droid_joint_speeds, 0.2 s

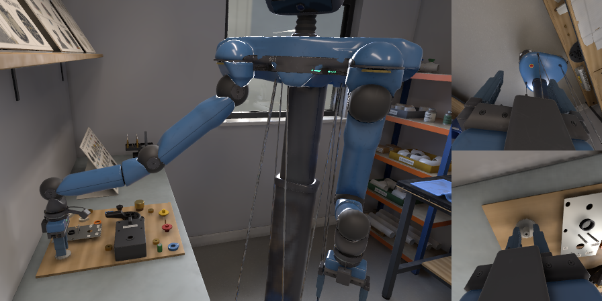R joints 45 44 38 0 -82 -1, 495 -635 900, 0 0 -100, -70 -71 0, 27. L joints 5 -20 131 0 -111 -5, 300 234 940, 0 0 -100, 0 -100 0, 94. Torso joints 774. Base. Camera 1016 229 1541, -86 -42 -30, -45 89 4

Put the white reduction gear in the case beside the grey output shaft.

[0.00, 0.01, -0.05, 0.00, 0.04, 0.00, 0.71, 0.00, 0.00, 0.00, 0.00, 0.00, 0.00, 0.00, 0.000, 0.000, 0.000, 0.00]
